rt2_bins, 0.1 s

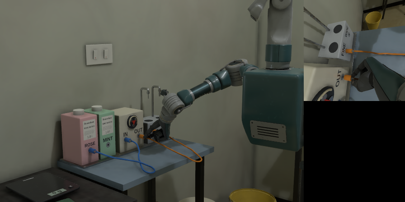R 646 -132 65, 76 36 -54, -7 -78 -62, 0, tips 8 37 123, 16 54 126, 7 45 62, -10 43 56, -22 42 51. Base. Camera -349 1140 511, 60 -78 -18, -80 -60 -1

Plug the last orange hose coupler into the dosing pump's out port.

0 127 128 128 128 128 128 255 128 128 128 128 128 128 128 128 128 128 128 128 128 128 128 128 128 128
